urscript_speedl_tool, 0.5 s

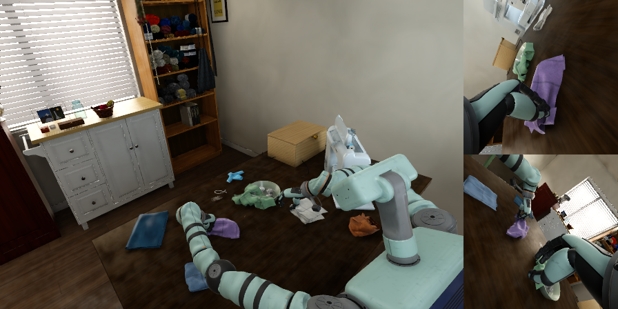R 164 679 804, -16 96 23, -88 -24 42, 23, tips 12 21 104, 18 57 105, 4 57 105. L -168 804 829, -18 97 17, -71 0 -71, 0, tips 12 -35 105, 18 -41 105, 2 -39 106. Base. Camera 845, -4 47 88, 100 8 0

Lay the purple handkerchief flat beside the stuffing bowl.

speedl(in_tool([0.001, 0.000, 0.000, 0.00, 0.00, 0.00]), a=5) # right
rq_move(182) # right
set_thumb([0.000, 0.000, 0.000]) # right
set_index([0.000, 0.000, 0.000]) # right
set_middle([0.000, 0.000, 0.000]) # right
speedl(in_tool([-0.018, 0.001, -0.109, -0.03, 0.01, -0.15]), a=5) # left
rq_move(255) # left
set_thumb([-0.001, 0.004, 0.002]) # left
set_index([0.001, -0.002, 0.001]) # left
set_middle([0.000, -0.002, 0.001]) # left
set_base([0.000, 0.000, 0.000])
